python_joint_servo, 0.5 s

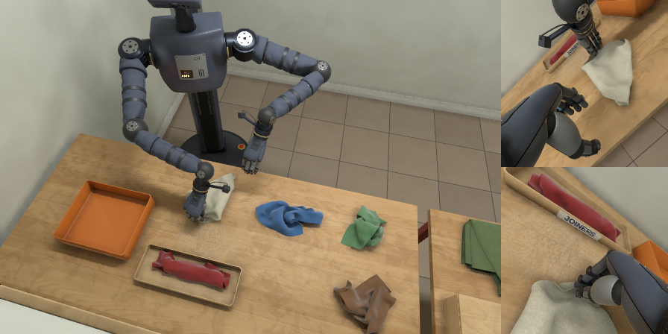R joints 72 4 -91 61 38 -82 97, 657 -25 23, 0 0 -100, 84 -54 -1, 0, tips 15 41 126, 24 52 126, 4 49 125, -13 47 121, -27 49 110. L joints 66 67 -78 123 62 -52 29, 473 199 106, -2 -4 -100, -84 55 0, 58, tips 15 -10 124, 21 -83 126, 4 -83 126, -12 -84 121, -27 -86 109. Torso joints 681. Base. Camera 1193 130 1219, -53 5 -85, 11 99 -1
right.servo_j([1.261, 0.073, -1.588, 1.061, 0.669, -1.435, 1.695])
right.gripper.move(0.000)
right.move_thumb(0.015, 0.041, 0.126)
right.move_index(0.024, 0.052, 0.126)
right.move_middle(0.004, 0.049, 0.125)
right.move_ring(-0.013, 0.047, 0.121)
right.move_little(-0.027, 0.049, 0.110)
left.servo_j([1.144, 1.163, -1.355, 2.147, 1.075, -0.905, 0.501])
left.gripper.move(0.058)
left.move_thumb(0.015, -0.010, 0.124)
left.move_index(0.021, -0.083, 0.126)
left.move_middle(0.004, -0.083, 0.126)
left.move_ring(-0.012, -0.084, 0.121)
left.move_little(-0.027, -0.086, 0.109)
torso.move(0.681)
base.move(0.000, 0.000, 0.000)

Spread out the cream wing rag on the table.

right.servo_j([1.330, 0.136, -1.535, 1.237, 0.702, -1.545, 1.662])
right.move_thumb(0.016, 0.062, 0.119)
right.move_index(0.020, 0.039, 0.121)
right.move_middle(0.004, 0.046, 0.123)
right.move_ring(-0.013, 0.048, 0.122)
left.servo_j([1.125, 1.213, -1.308, 2.049, 1.310, -0.785, 0.466])
left.move_thumb(0.015, -0.010, 0.125)
left.move_middle(0.004, -0.084, 0.126)
left.move_ring(-0.012, -0.084, 0.122)
